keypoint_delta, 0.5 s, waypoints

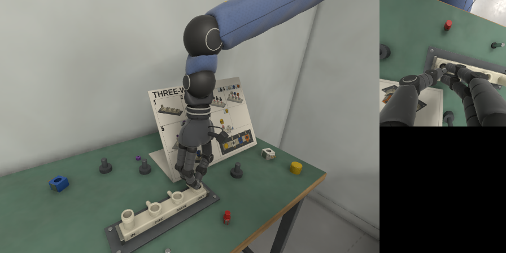R 26 371 418, 0 99 -14, -69 -10 -72, 0, tips 0 -10 177, 15 15 179, -15 6 176. Base. Camera 439, 1 45 89, 100 -2 0

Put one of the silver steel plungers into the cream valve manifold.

R499498500511503512489499488t500488500i500510499m500511501 B500500500
